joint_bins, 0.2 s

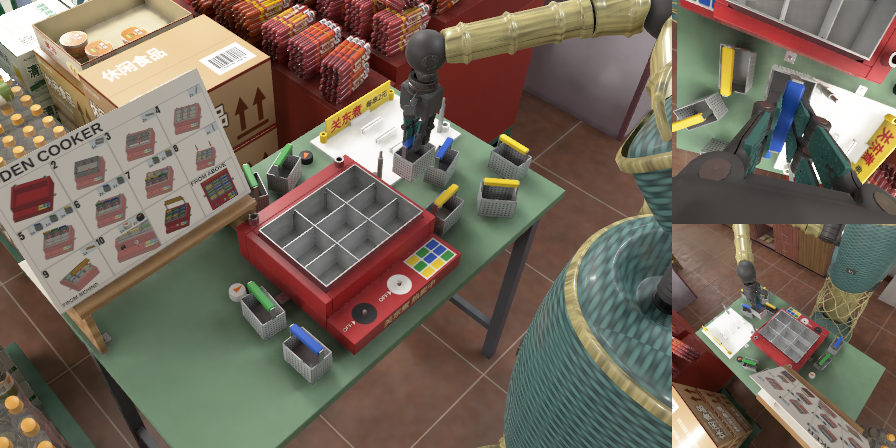R joints 127 64 49 113 -78 -78 -42, 659 -381 200, 0 0 -100, 100 -9 0, 16. Torso joints 665. Base. Camera 79 664 1233, 41 -52 -75, -79 -61 0

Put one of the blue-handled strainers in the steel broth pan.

127 110 132 120 139 130 135 0 128 128 128 128
